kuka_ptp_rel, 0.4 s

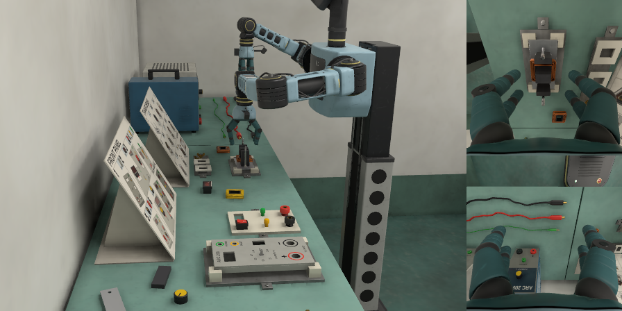R joints -63 77 89 119 97 -115 -73, 312 -455 266, 0 0 -100, 0 100 0, 112, tips 19 -66 131, 19 66 131, -19 66 131, -19 -66 131. L joints 85 22 -92 109 -96 87 86, 378 8 109, 0 0 -100, 100 -2 0, 71, tips 19 44 131, 19 -43 131, -19 -43 131, -19 44 131. Torso joints 734. Base. Camera 608 1778 635, -10 -94 -31, -99 11 1

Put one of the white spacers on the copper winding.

L: PTP_REL {A1 0.38, A2 0.35, A3 0.83, A4 -9.84, A5 0.71, A6 -0.08, A7 -10.16}
L: GRIP(71.5)
